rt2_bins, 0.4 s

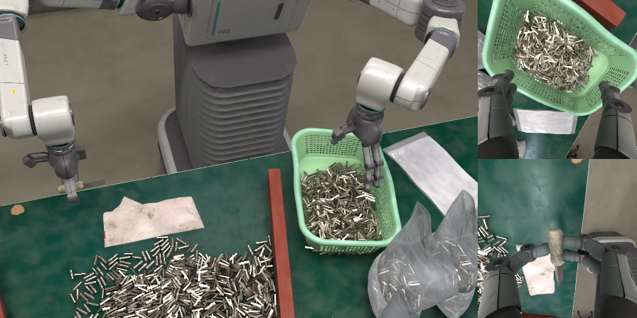R 562 -539 88, 0 -1 -100, -100 -2 0, 14, tips 0 -18 129, 12 14 130, -12 14 130. L 690 84 159, 4 -5 -100, -98 -20 -3, 126, tips 0 76 145, 12 -74 147, -12 -73 147. Camera 1475 -463 1215, -61 21 -76, 28 96 5

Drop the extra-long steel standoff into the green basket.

0 128 128 82 128 128 128 254 128 128 128 128 128 128 128 128 128 128 128 128 128 128 128 1 128 128 128 128 128 128 128 128 128
